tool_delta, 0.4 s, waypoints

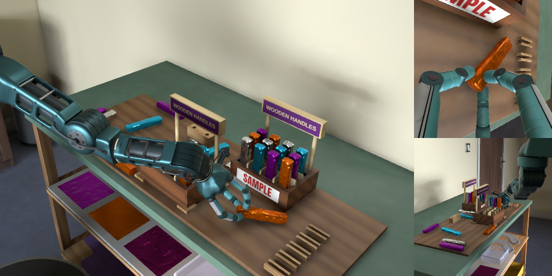R 107 780 871, 69 72 -5, 30 -35 -89, 21, tips 0 -23 152, 9 5 150, -20 12 152. Base. Camera 834, 1 55 84, 100 -2 0

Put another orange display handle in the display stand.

R521512475500500500484t500513495i495498498m516489492 B500500500
